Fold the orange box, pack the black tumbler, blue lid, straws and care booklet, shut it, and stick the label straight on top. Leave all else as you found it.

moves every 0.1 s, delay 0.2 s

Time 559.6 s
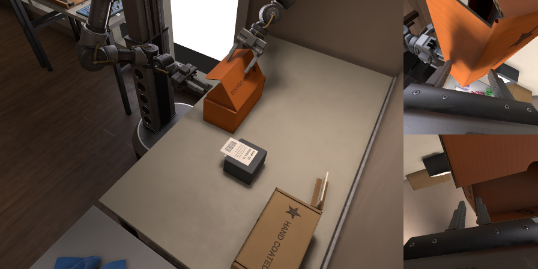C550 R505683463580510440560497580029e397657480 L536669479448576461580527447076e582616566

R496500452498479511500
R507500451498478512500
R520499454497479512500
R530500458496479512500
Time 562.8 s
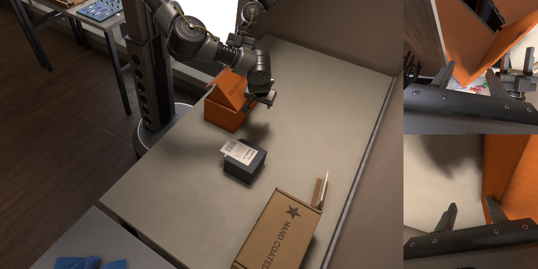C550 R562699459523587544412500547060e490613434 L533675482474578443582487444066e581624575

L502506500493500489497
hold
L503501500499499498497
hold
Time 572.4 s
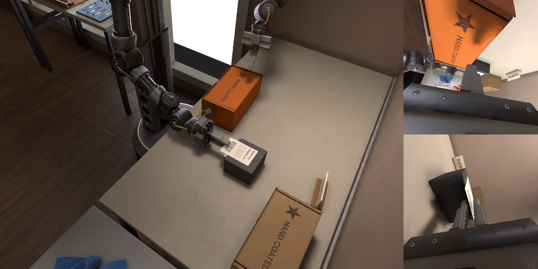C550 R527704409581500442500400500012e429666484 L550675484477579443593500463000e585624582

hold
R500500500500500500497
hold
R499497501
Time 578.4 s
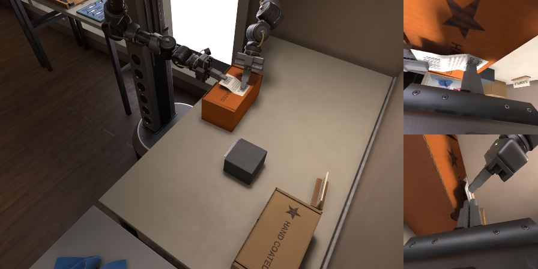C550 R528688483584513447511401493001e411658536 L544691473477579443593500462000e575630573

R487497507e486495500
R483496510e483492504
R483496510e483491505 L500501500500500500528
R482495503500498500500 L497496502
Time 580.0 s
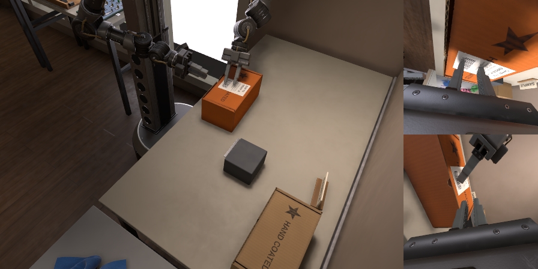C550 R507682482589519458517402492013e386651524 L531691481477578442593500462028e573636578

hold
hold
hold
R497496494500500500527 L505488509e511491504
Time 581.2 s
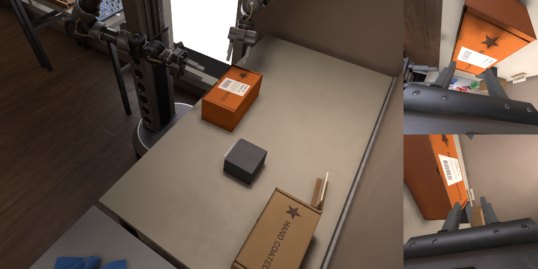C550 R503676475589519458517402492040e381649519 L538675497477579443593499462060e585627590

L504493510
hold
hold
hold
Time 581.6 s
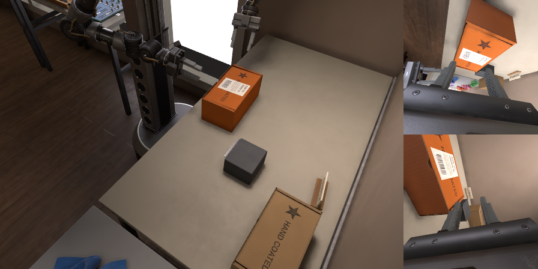C550 R501673472589519458517402492040e379647516 L542668507477579443593500462060e590622598

hold
hold
L500499500
hold
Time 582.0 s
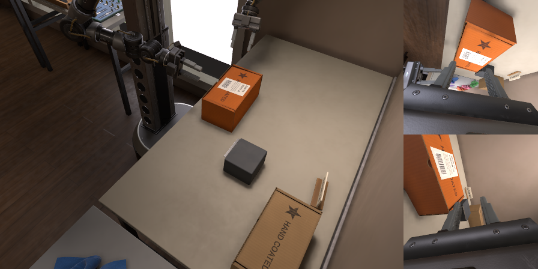C550 R501673472589519458517402492040e379647516 L542668506477579443593500462060e590622598

hold
hold
hold
hold
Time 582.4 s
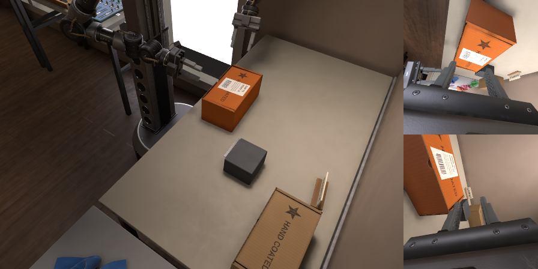C550 R501673472589519458517402492040e379647516 L542668507477579443593500462060e590622598

hold
hold
hold
hold
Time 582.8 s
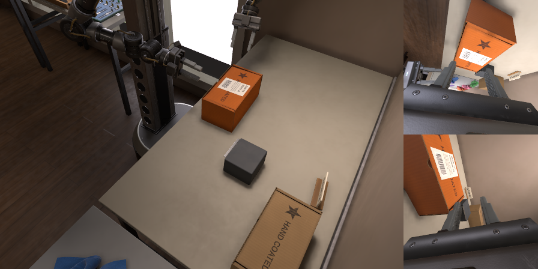C550 R501673472589519458517402492040e379647516 L542668507477579443593500462060e590622598

hold
hold
hold
hold
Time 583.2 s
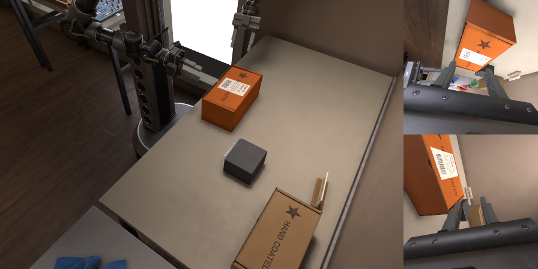C550 R501673472589519458517402492040e379647516 L542668507477579443593500462060e590622598

done
